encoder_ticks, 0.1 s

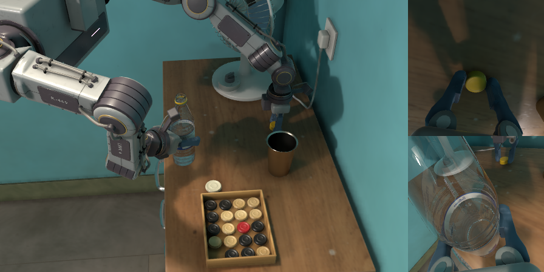R joints 89 2 14 109 -57 31 -99, 308 38 83, 35 83 -43, 92 -39 0, 60. L joints 87 2 15 40 22 -45 4, 515 221 25, 0 0 -100, 39 -92 0, 30. Torso joints 614. Base. Camera 648 -805 896, -24 70 -67, 95 31 -2
3059,2069,2204,3293,1394,2401,920,60,3040,2074,2221,2503,2298,1534,2093,30,614,0,0,2048

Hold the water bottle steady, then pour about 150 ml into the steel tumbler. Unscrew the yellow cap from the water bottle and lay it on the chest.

3057,2070,2203,3290,1393,2398,920,55,3012,2066,2211,2465,2287,1523,2094,20,614,0,0,2048
